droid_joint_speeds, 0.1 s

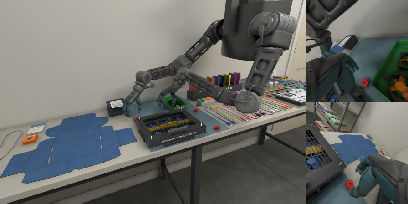R joints 47 1 -46 55 30 -55 3, 671 29 852, 0 -1 -100, 84 55 -1, 54, tips 15 12 125, 21 81 125, 4 81 125, -12 82 122. L joints 17 13 -49 109 0 -79 36, 459 -16 863, 0 1 -100, -96 29 0, 54, tips 15 -12 124, 21 -81 125, 4 -82 125, -12 -81 122. Torso joints 400. Base. Camera 650 939 1292, -10 -92 -38, -99 13 -6

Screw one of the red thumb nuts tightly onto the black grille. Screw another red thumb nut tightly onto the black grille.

[0.12, -0.10, 0.02, -0.23, 0.04, 0.08, -0.07, 0.43, 0.000, 0.000, 0.000, 0.000, 0.000, 0.000, 0.000, 0.000, 0.000, 0.000, 0.000, 0.000, 0.07, 0.01, 0.05, -0.05, 0.05, 0.02, -0.05, 0.43, 0.000, 0.000, 0.000, 0.000, 0.000, 0.000, 0.000, 0.000, 0.000, 0.000, 0.000, 0.000, 0.000, -0.013, -0.002, 0.00]
